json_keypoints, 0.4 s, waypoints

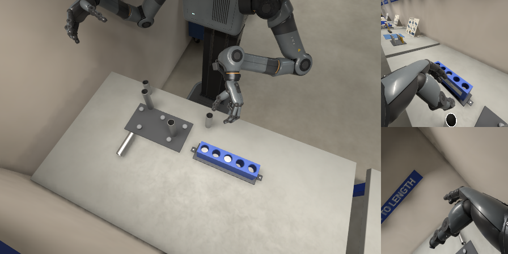R 499 -303 416, 52 84 -14, 85 -53 -5, 96, tips 17 -13 122, 29 106 123, 6 107 125, -18 107 121. L 488 222 181, 58 -26 -77, -40 -92 1, 55, tips 17 -11 124, 27 -82 125, 6 -82 125, -13 -40 67. Base. Camera 885 301 906, -37 -21 -91, -45 89 -2
{"right": {"points": [436.3, -404.3, 432.3, 449.8, -272.4, 419.2, 547.8, -334.0, 413.1], "thumb": [16.8, -12.7, 121.9], "index": [29.1, 106.0, 123.5], "middle": [5.6, 107.0, 124.6], "ring": [-18.0, 106.8, 121.1]}, "left": {"points": [417.8, 253.2, 273.5, 473.1, 187.7, 181.5, 502.7, 256.7, 180.8], "thumb": [17.2, -10.6, 123.9], "index": [26.8, -82.3, 124.7], "middle": [5.6, -82.3, 124.6], "ring": [-13.1, -40.3, 67.0]}, "base": [0.0, 0.0, 0.000]}

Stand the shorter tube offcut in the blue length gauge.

{"right": {"points": [436.3, -404.3, 432.3, 449.8, -272.4, 419.2, 547.9, -334.0, 413.1]}, "left": {"points": [377.8, 205.9, 236.0, 440.5, 149.9, 142.9, 460.4, 220.3, 142.6], "thumb": [17.2, -11.6, 123.9], "index": [26.7, -82.2, 124.8], "middle": [5.6, -81.3, 124.6]}, "base": [0.1, 0.0, 0.000]}
